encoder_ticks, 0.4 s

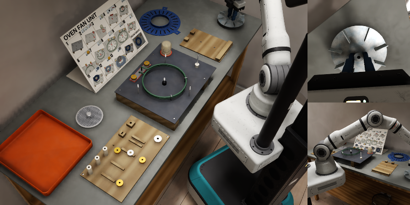R joints 29 56 73 0 52 63, 645 -319 36, 0 0 -100, -100 2 0, 24. Torso joints 493. Base. Camera -401 826 1170, 52 -32 -79, -52 -85 0
2373,2680,2874,2046,2636,2761,24,493,0,0,2048

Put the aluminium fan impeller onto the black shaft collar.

2317,2532,3049,2047,2614,2811,13,493,0,0,2048
